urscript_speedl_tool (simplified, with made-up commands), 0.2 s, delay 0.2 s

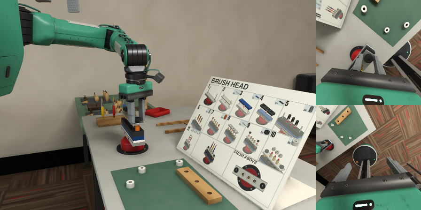R -162 -72 445, 0 100 0, -4 0 -100, 110. L -72 242 810, 0 100 0, -68 0 -74, 34. Base. Camera 381, 0 24 97, 100 1 0

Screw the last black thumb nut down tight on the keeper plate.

right: speedl(in_tool([0.000, 0.000, 0.000, 0.00, 0.00, 0.00]), a=5)
right: rq_move(0)
left: speedl(in_tool([0.001, 0.003, 0.001, 0.00, 0.00, -2.10]), a=5)
left: rq_move(177)
set_base([0.000, 0.000, 0.00])
